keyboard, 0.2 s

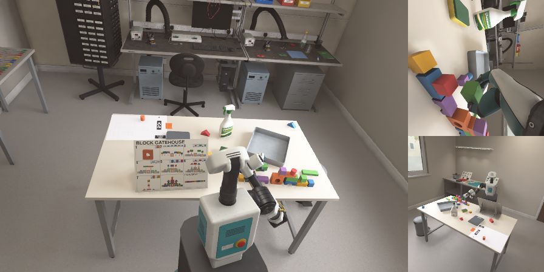R 469 1151 1142, 63 77 11, -17 -1 99, 31, tips 15 23 124, 23 68 125, 6 68 125, -10 42 56, -22 42 51. Base. Camera 1256, 6 63 77, 100 -10 0

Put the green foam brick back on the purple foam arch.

> d10 s13 e6 x15
